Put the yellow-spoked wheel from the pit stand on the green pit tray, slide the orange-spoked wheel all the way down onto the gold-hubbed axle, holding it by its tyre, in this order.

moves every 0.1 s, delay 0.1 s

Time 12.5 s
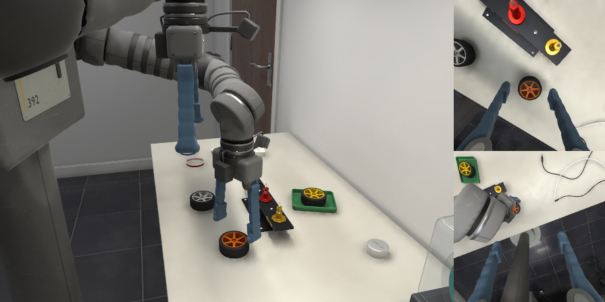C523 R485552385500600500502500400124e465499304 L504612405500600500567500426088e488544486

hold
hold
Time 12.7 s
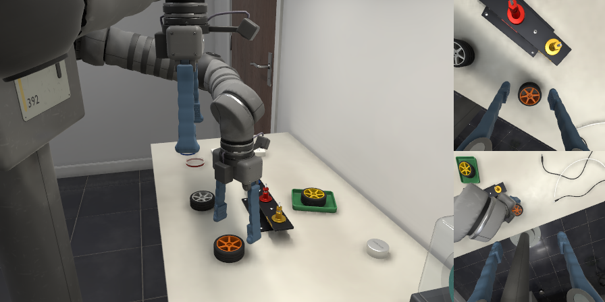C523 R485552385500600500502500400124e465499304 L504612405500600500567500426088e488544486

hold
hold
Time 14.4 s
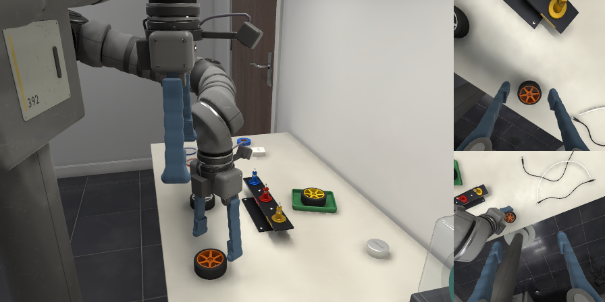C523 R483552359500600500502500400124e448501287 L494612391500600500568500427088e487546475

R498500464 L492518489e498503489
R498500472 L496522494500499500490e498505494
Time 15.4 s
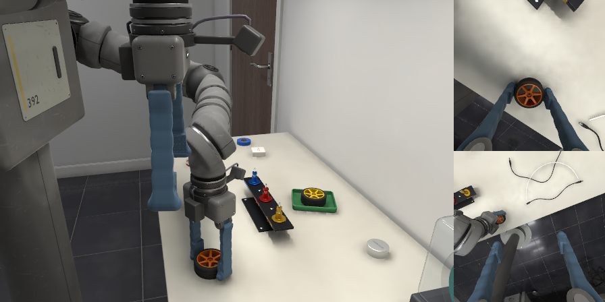C523 R483552346500600500502500400124e436502278 L491622388500600500569500428064e486550471

L500500500500500500490
L500500500500500500490
L500500500500500500490
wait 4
L500492500
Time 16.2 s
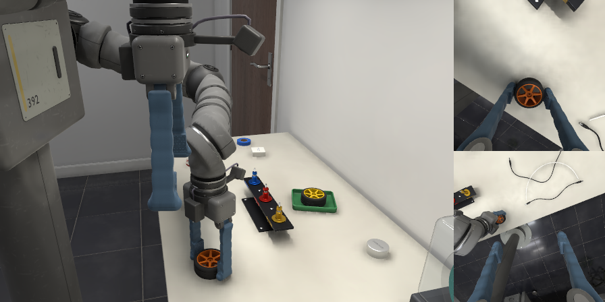C523 R483552346500600500502500400124e436502278 L491622388500600500569500428064e486550471

L500482500
L501468501500497500500
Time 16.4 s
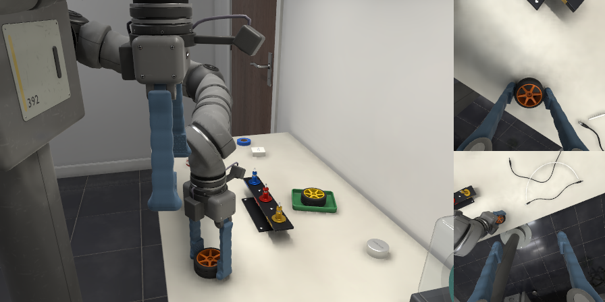C523 R483552346500600500502500400124e436502278 L491620388500600500569500427064e486549471

L503459503500494500500
L511451508500492500500e508474509
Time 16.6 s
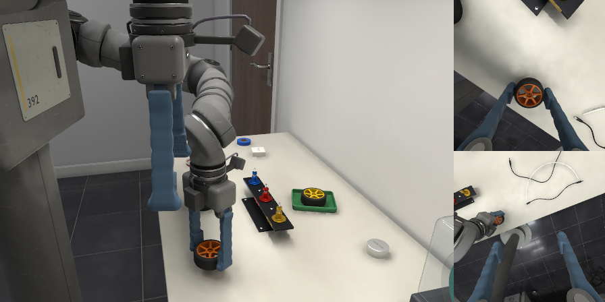C523 R483552346500600500502500400124e436502278 L491614388500600500570500429064e487546471

L521450516500492500500
L534461526500492501500
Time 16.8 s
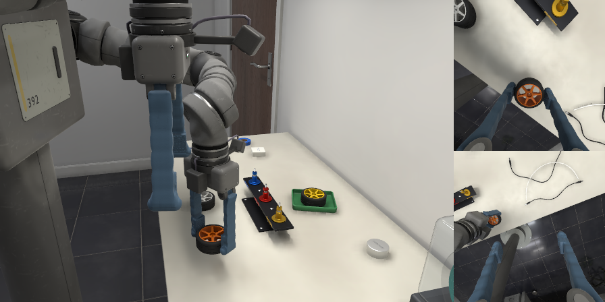C523 R483552346500600500502500400124e436502278 L493605390501600500574499433064e489542473

L544475533500492501500
L550489538500491501500
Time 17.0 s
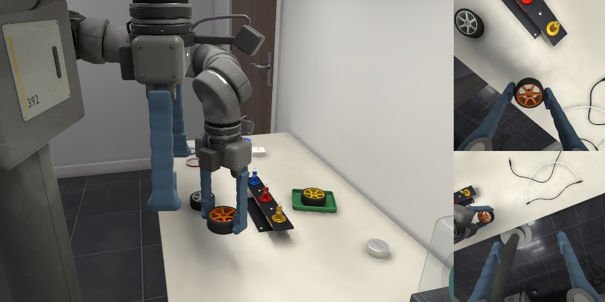C523 R483552346500600500502500400124e436502278 L500599395500600500577500436064e490537477

L552496540500491500500
L551499539500492499500e499496524
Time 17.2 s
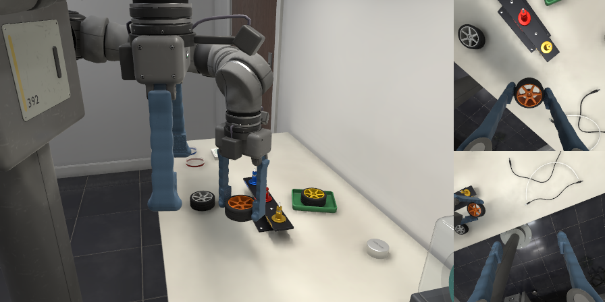C523 R483552346500600500502500400124e436502278 L509597401499600499580500441064e490534482

L548501536501492499500e498498519
L540507530501492499500
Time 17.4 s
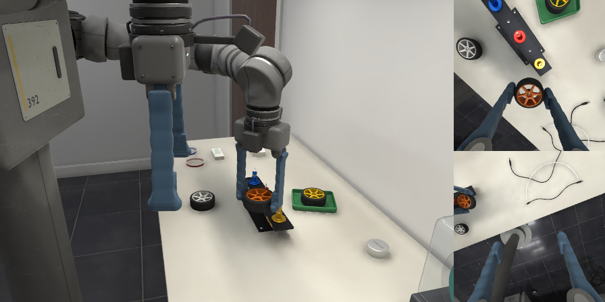C523 R483552346500600500502500400124e436502278 L518597408499600499583500445064e490533487

L530513523501492499500
L518516514500493499500
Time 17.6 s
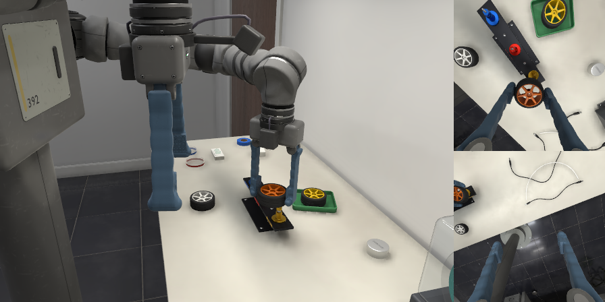C523 R483552346500600500502500400124e436502278 L525598414499600500586500449064e490533489

L509514507500494499500
L503509502
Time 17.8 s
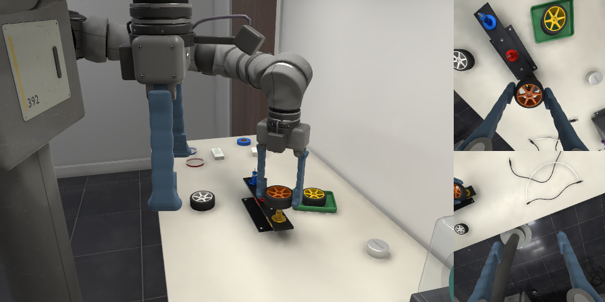C523 R483552346500600500502500400124e436502278 L528601416500600500588500453064e490534490

L500504501500498500500
L500501500
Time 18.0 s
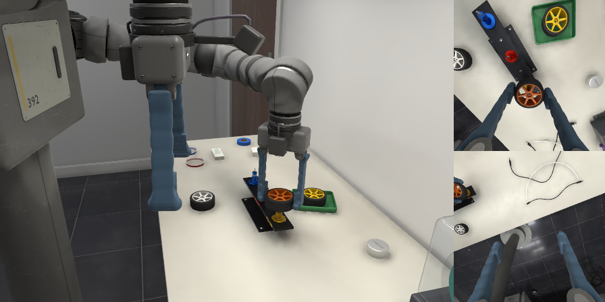C523 R483552346500600500502500400124e436502278 L528603416500600500589500455064e489536490

L500500500
hold
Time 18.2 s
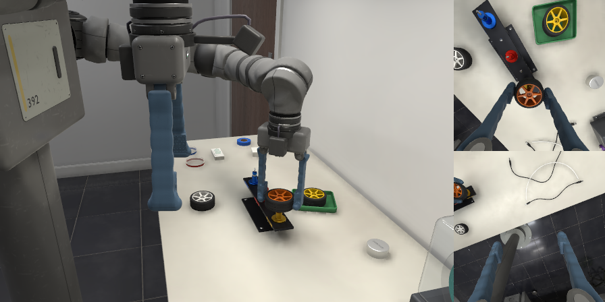C523 R483552346500600500502500400124e436502278 L528603416500600500589500455064e489536490

hold
L500502500
L500504500
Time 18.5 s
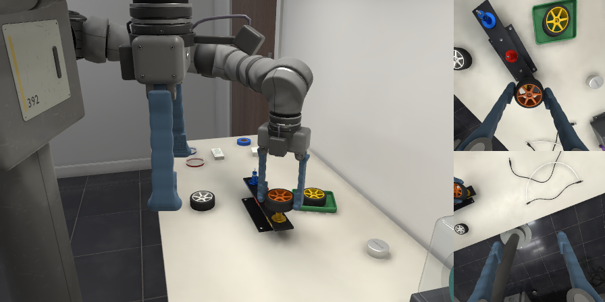C523 R483552346500600500502500400124e436502278 L528603416500600500589500455064e489536490

L500505500
L500505499
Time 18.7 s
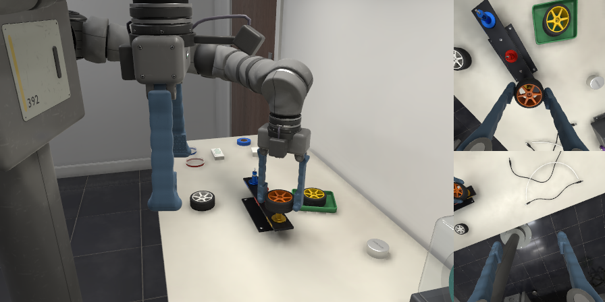C523 R483552346500600500502500400124e436502278 L528604416500600500589500455064e489536490

L500504499
L500504500
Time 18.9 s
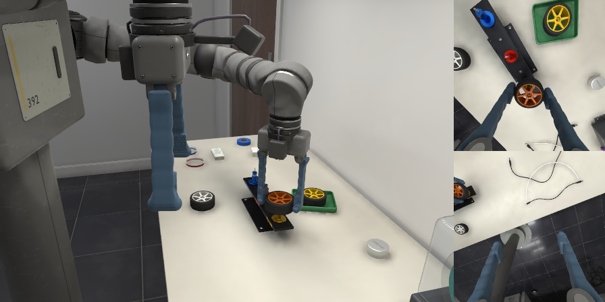C523 R483552346500600500502500400124e436502278 L528604416500600500589500455064e489537490

L500504500
L499504501
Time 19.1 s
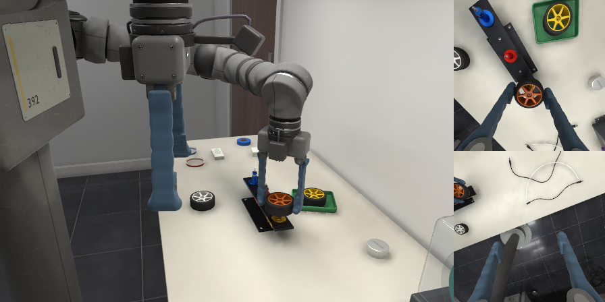C523 R483552346500600500502500400124e436502278 L528605416500600500589500455064e489537490

L499504500
L499505501
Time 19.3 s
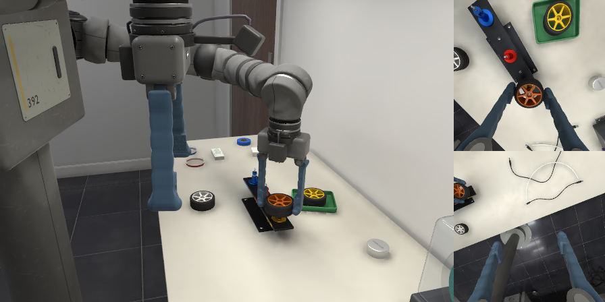C523 R483552346500600500502500400124e436502278 L528606416500600500589500455064e489538490

L499506501
L499507501
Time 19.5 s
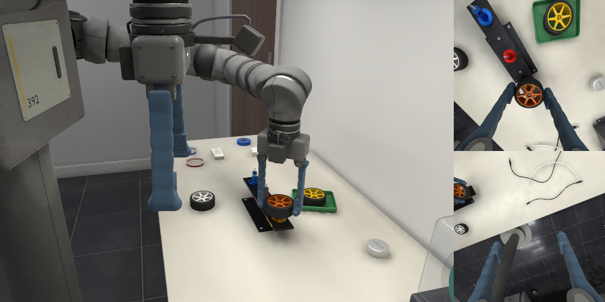C523 R483552346500600500502500400124e436502278 L528607416500600500589500455064e489538490

hold
hold
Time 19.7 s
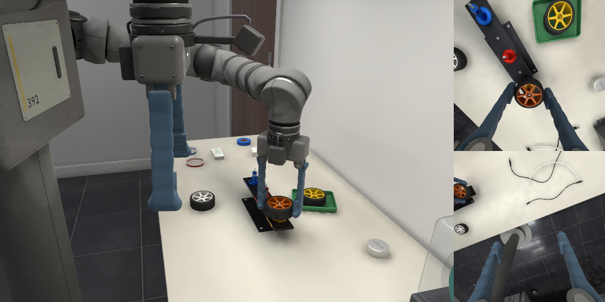C523 R483552346500600500502500400124e436502278 L528608416500600500589499455064e489539490

hold
L500500500500500500500
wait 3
L500500500500500500516
hold
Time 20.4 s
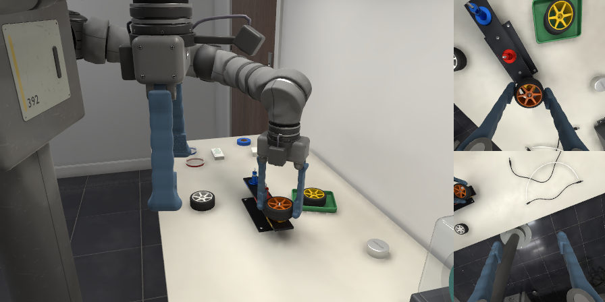C523 R483552346500600500502500400124e436502278 L528608416500600500589500455064e489539490

hold
hold
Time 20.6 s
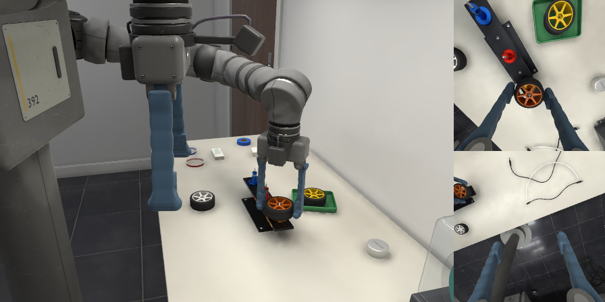C523 R483552346500600500502500400124e436502278 L528608416500600500589500455077e489539490

L500499500500500500508
L500494500
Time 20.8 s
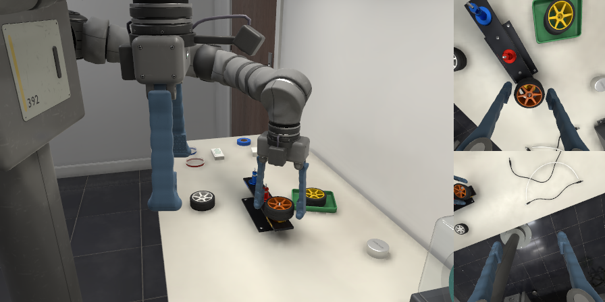C523 R483552346500600500502500400124e436502278 L528608416500600500589500455085e489539490

L499487501
L499476501
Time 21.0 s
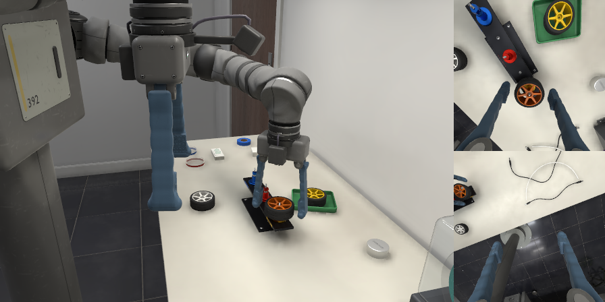C523 R483552346500600500502500400124e436502278 L528607416500600500589500455088e489538490

L500468500
L501461500
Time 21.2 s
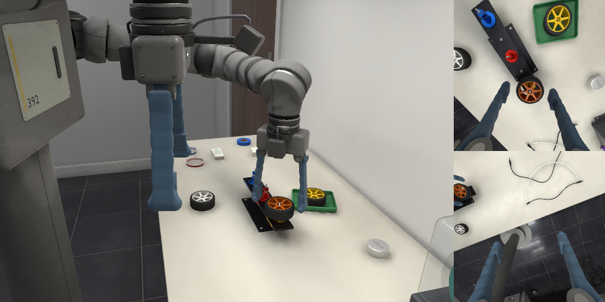C523 R483552346500600500502500400124e436502278 L528602416500600500589500455088e489536491

L500460500
L500463500
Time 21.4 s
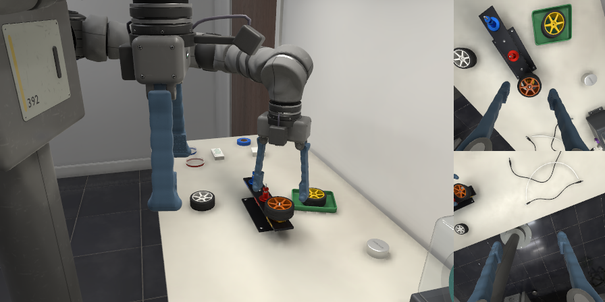C523 R483552346500600500502500400124e436502278 L528595416500600500589499455088e490532491

L500470500
L500482500
